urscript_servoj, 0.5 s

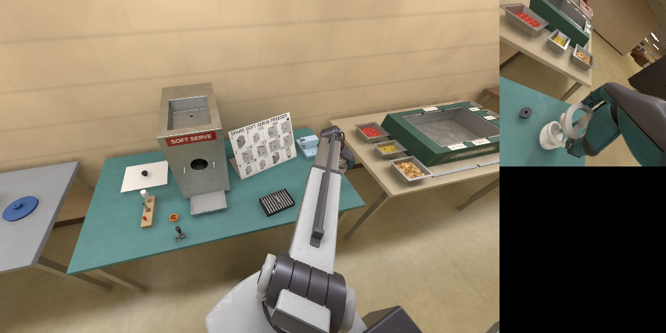R joints 48 83 176 -36 -74 79, 444 -587 202, 0 1 -100, -50 -87 -1, 68, tips 16 8 123, 22 89 123, 4 91 123, -13 86 120, -28 85 105. Torso joints 704. Base. Head -26 48. Camera 24 135 961, 60 -29 -75, -43 -90 0
servoj([0.8376, 1.4477, 0.176, -0.6312, -1.2830, 1.3861])
rq_move(70)
set_thumb([0.016, 0.008, 0.123])
set_index([0.022, 0.089, 0.123])
set_middle([0.004, 0.091, 0.123])
set_ring([-0.013, 0.086, 0.120])
set_little([-0.028, 0.085, 0.105])
set_torso([0.704])
set_base([0.000, 0.000, 0.0000])
set_head([-0.4500, 0.8456])

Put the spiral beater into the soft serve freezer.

servoj([0.7489, 1.5680, 0.161, -0.6291, -1.4321, 1.3867])
rq_move(110)
set_thumb([0.019, 0.057, 0.107])
set_index([0.020, 0.058, 0.121])
set_middle([0.004, 0.077, 0.122])
set_ring([-0.012, 0.080, 0.120])
